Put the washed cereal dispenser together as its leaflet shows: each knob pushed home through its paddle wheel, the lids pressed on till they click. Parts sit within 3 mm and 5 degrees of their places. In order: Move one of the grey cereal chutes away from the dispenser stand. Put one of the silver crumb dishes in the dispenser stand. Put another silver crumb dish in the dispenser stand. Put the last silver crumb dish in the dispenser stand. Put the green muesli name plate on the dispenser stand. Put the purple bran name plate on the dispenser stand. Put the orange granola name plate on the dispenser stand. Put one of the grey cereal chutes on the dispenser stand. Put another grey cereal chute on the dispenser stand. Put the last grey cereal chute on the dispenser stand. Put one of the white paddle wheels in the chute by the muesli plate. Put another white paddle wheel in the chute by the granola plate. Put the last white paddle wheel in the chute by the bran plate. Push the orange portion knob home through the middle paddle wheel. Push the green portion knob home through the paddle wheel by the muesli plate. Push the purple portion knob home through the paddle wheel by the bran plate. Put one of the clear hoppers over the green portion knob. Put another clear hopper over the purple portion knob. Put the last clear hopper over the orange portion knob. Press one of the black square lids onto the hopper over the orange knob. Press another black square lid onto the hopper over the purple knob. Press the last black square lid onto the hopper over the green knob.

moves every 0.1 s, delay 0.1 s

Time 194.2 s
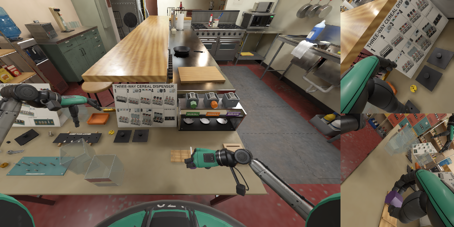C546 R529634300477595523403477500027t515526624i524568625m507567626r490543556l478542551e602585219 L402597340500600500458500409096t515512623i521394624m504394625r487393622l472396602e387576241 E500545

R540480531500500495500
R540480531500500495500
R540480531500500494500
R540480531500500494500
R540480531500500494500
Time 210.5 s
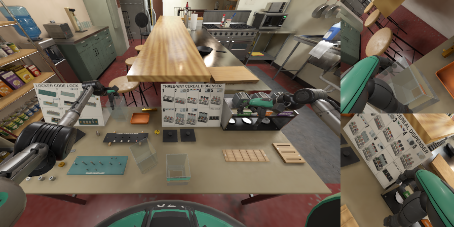C546 R596601342500600499457501590090t514494624i523603622m506595624r489543587l479538571e617567240 L408623396499600499500499400095t515508624i521396624m504400626r488400621l472395601e417566289 E500545

Rt500486489i499513491r500558499l491573496
Rt500493494r503524493l496541481
Rt501498497r502513493l500512489 Lt500468503i500519504r500506501
R496500499t501503503i500498502m500498502r501502501l502498502 L500499500
R478501494500499500500t500510508i500492507m500492507r500494506l502492508 L500489500
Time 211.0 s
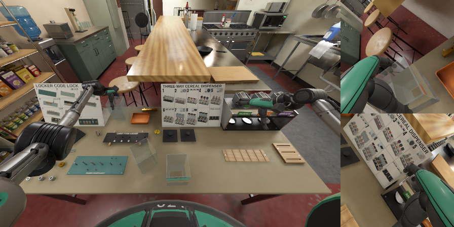C546 R596601342500600499457501590096t515464607i521629607m504630608r487625608l470621588e617567240 L408623396499600499500499400095t515508624i521396624m504400626r487400621l472395601e417566289 E500545

R458502489t500512509i500489509m500488510r500489509 L500476498
R447502485500498500500t500511507i500489509m500488509r500490507l501497503 L499464492
R445501484500498500500m500495504r500495503l500496503 L499460481
R446501484500498501500t500504502i500495503m500495503r500497502 L498459470
R446501485500498501500t500501501i500498501m500499500 L498459462
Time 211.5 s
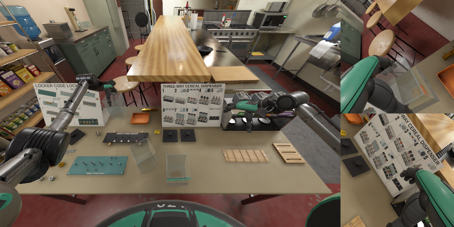C546 R576602337500600499456501590096t515478617i521616618m504616620r487615617l472613596e616570239 L407612392499600499500499400095t515508624i521395624m504400626r487400622l472395601e412568284 E500545

R446502485500498500500t500496497i500495502m500497501 L497460459499501500500
R446502485500498500500t500495497i500499501m500499501 L498460459
R446502485500498501500t500502501 L497460459
R446501485500497501500i500499500m500500499 L497460458
R446501485t500500501i500499500m500499500 L497460458
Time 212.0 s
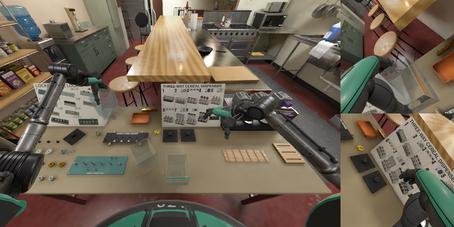C546 R549603330500600499453501588096t515477617i521613620m504614621r487614618l471611598e609577244 L406592373499600500500500400095t515508624i521395624m504400626r487400622l472395601e399573270 E500545

R446501485500498500500t500501500 L497460459
R446502485500498500500t500504501i500498501m500498501 L497460459499501500500
R446502485500498501500t500502501i500501500m500500501 L497460459
R446501485500498501500m500501500 L496461459t499469503r500507501
R447501486500498501500 L497463461
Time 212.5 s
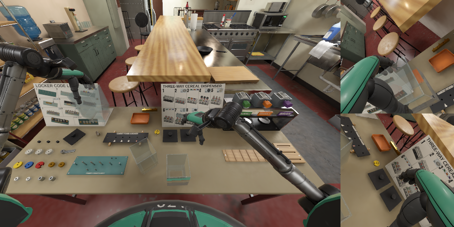C546 R521604322500600499449501586096t515482619i521611621m504612622r487614618l471611598e595587253 L404572353499600500500500400095t515508624i521395624m504400626r487400622l472395601e390571260 E500545

R447501486501498500500 L498475474
R446502485500497500500 L499489490499500500500
R445501485
R446502486500498501500
R447501486501498501500 L500499500
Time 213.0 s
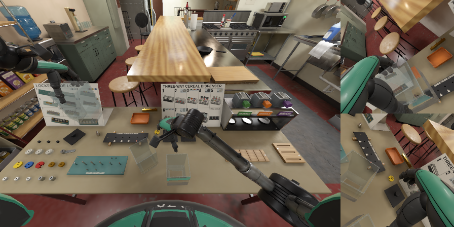C546 R493605315500600499446501584096t515481619i521612620m504613621r487614618l471611598e575594262 L403562342500600500500500400095t515508624i521395624m504400626r487400622l472395601e387568257 E500545

R449503486
R460510488500498500500
R474517492
R488514497
hold
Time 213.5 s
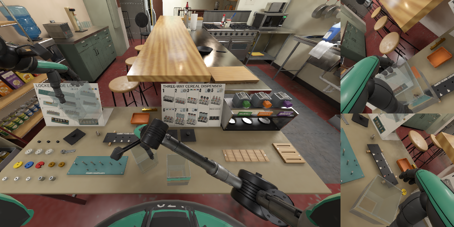C546 R471609309500600499444501583096t515481619i521612620m504613621r487614618l471611598e559596265 L403562342500600499500499400095t515508624i521395624m504400626r487400622l472395601e387568257 E500545

R501500500 Lt499470503r501507501
hold
hold
hold
R497505498
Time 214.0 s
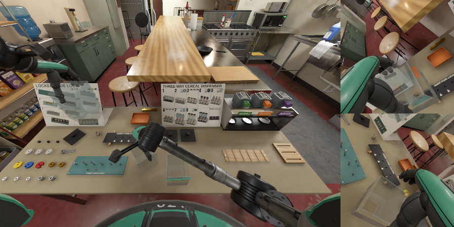C546 R469610309499600499444501583096t515481619i521612620m504613621r487614618l471611598e558596264 L403562342500600499500499400095t515508624i521396624m504400626r488400622l472395601e387568257 E500545

R494510496
R495516497
R498520498
R500522499
R501520500
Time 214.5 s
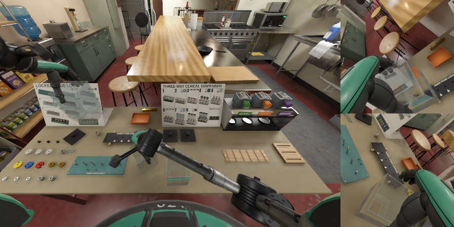C546 R467618308500600499444501583096t515481619i521612620m504613621r487614618l471611598e558597262 L403562342500600499500499400095t515508624i521396624m504400626r488400622l472395601e387568257 E500545

R501513500 Lt499471503
hold
hold
Rt500503502i500497502m500497502r500497502l500497502
Rt500509504i500492504m500492504r500492504l501492506
Rt500512505i500487505m500488504r500488503l501490507
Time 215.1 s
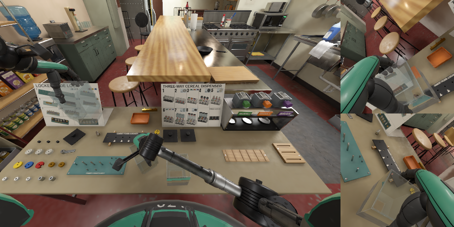C546 R468622308499600499444501583096t515481620i521612621m504613622r487613618l471610598e559598260 L403562342500600499500499400095t515508624i521396624m504400626r488400622l472395601e387568257 E500545

Rt500511503i500499501m500488502r500488502l501491505
Rt500497498m500489500r500489501l500493504
Rt499506502i500495502m500501500r500499500l500499501
Rt499521504i500485504m500500501l500502499
Rt499537505i500481504m500495501
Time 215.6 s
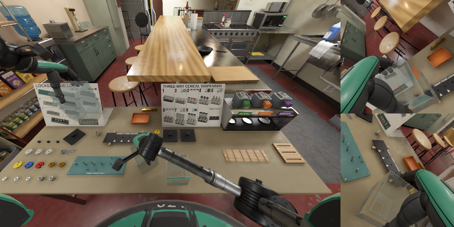C546 R467622308499600499444500583096t516486622i521608623m504598625r487598622l472599605e559598260 L403562342500600499500499400095t515508624i521396624m504400626r488400622l472395601e387568257 E500545

Rt500541504i499481504m500492501l500499500
Rt501535503i499482504m500491500r500496501 Lt499472503i499520504m501510501
Rr500494501l500501500
Ri500481504l500503498
Rt500533502r500496501
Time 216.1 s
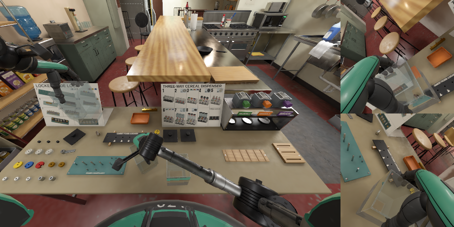C546 R468622308500600499444501583096t515492624i521606624m504600626r487600621l472602603e559598261 L403562342500600499500499400095t515509624i521396624m504400626r488400622l472395601e387568257 E500545

R500499500
R500489500
R502476502m500490500r501493501l500501499
R509466508500502500500
R518463515500503500500
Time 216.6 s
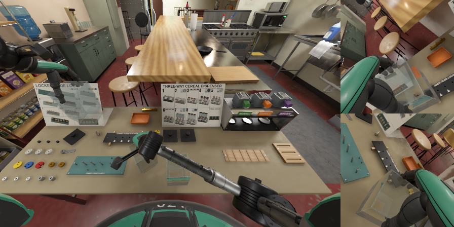C546 R468618308499600499444501583094t516494624i521605624m504601626r487601622l472605601e559597261 L403562342500600499500499400095t515509624i521396624m504400626r488400622l472395601e387568257 E500545

R528464522500505500500e511491516
R535467528500506500500e522484523
R538469531500507500500e524483523
R539469531500507500500
R539470529500507500500
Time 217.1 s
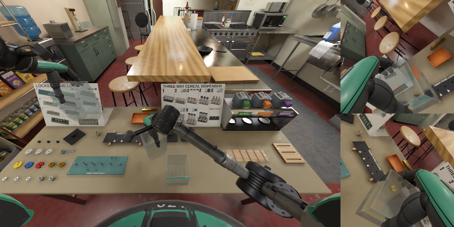C546 R482601320499600499451500587094t516493624i521605624m504600626r488600622l472605601e565591270 L403562342500600499500499400095t515509624i521396624m504400626r488400622l472395601e387568257 E500545

R541470527500507500500
R545473523500507499500
R548475519500507499500
R551478515500507500500t499531502i500480504r500494501
R553480511500507500500
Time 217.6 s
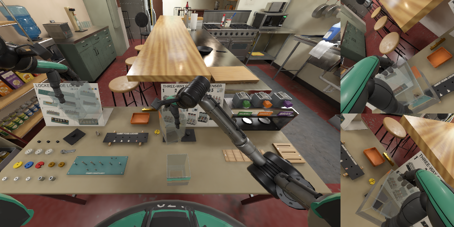C546 R504587333499600499462501593094t516493624i521605624m504600626r488600622l472605601e575586274 L403562342500600499500499400095t515509624i521396624m504400626r488400622l472395601e387568257 E500545

R555483507500506500500
R555484505500506499500
R555485504500507499500
R555484504500507499500
R555485504500507500500
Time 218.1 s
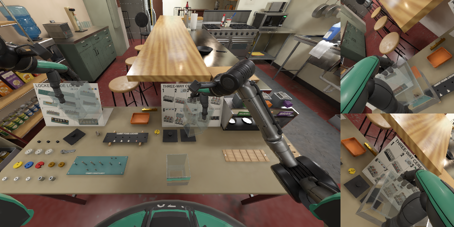C546 R531579337499600499473501596094t515493624i521604624m504600626r488600622l472605601e589582270 L403562342500600499500499400095t515509624i521396624m504400626r488400622l472395601e387568257 E500545

R555484504500507500500 Lt500472503i500519504m499510500r500507501
R555485504500507500500
R555484504500506499500
R555485504500507499500
R555484504500507499500
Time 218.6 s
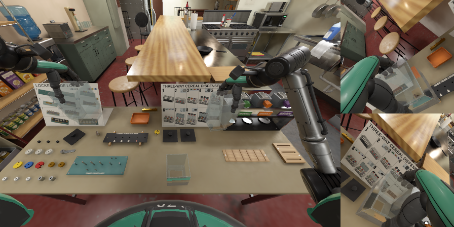C546 R560571339499600499485501599094t515493624i521604624m504600626r488600622l472605601e600578263 L403562342500600499500499400095t515509624i521396624m504401626r487401622l472395601e387568257 E500545

R555484504500507500500
R555484504500507500500
R556485504500507499500
R552485504500506499500
R533490502
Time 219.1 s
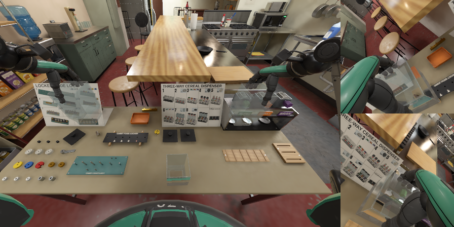C546 R588564341499600499497501600094t515493624i521604624m504600626r488600622l472605601e608572258 L403562342500600499500499400095t515509624i521396624m504401626r487401622l472395601e387568257 E500545

R512495500
hold
R499498500500501499500
hold
R500499499
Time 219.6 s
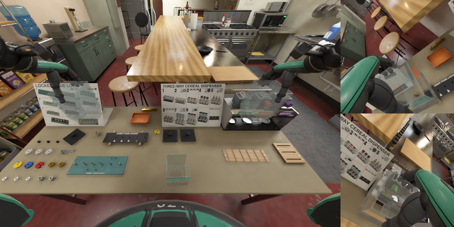C546 R597562342499600499500501600094t515493624i521604624m504600626r488600622l472605601e610570258 L403562342500600499500499400095t515509624i521396624m504401626r487401622l472395601e387568257 E500545

hold
Rt500530503i499482504m500489501r500493501 B500497500
B500491500
B500484500
B500478500
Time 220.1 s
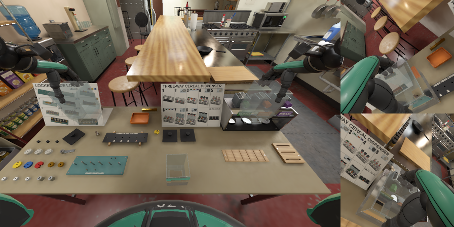C546 R597561342500600499501501600095t515492624i521605624m504600626r487600622l472605601e611570258 L403562342500600499500499400095t515509624i521396624m503401626r487401622l472395601e388568257 E500545

B500471500
B500465500
B500459500
B500455500
B500450500
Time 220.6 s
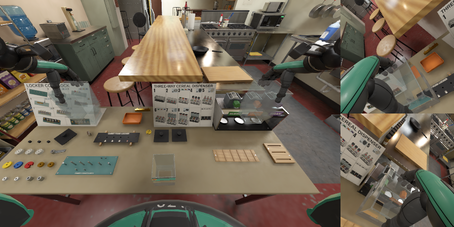C546 R597562342500600499501501600095t515492624i521605624m504600626r487600622l472605601e611569258 L403562342500600499500499400095t515509624i521396624m503401626r487401622l472395601e387568257 E500545

B500446500
B500442500
B500440500
Lm501509500 B500439500
B500438501
